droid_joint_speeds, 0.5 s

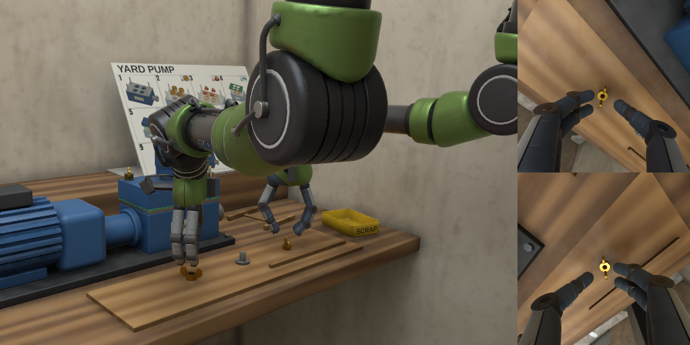R joints -1 -2 89 33 -63 122, 491 -157 56, 0 1 -100, -64 -77 0, 28, tips 0 -23 146, 12 22 147, -12 22 146. L joints -14 -1 88 27 -56 135, 491 80 56, 0 1 -100, 65 -76 -1, 27, tips 0 23 146, 12 -21 146, -12 -22 147. Torso joints 729. Base. Camera -200 574 375, 71 -67 -21, -68 -73 3

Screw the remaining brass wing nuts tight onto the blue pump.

[0.00, 0.02, -0.12, 0.03, 0.08, -0.07, 0.78, 0.000, 0.000, 0.000, 0.000, 0.000, 0.000, 0.000, 0.000, 0.000, 0.00, 0.01, -0.11, 0.07, 0.08, -0.11, 0.78, 0.000, 0.000, 0.000, 0.000, 0.000, 0.000, 0.000, 0.000, 0.000, 0.000, 0.000, 0.000, 0.000]
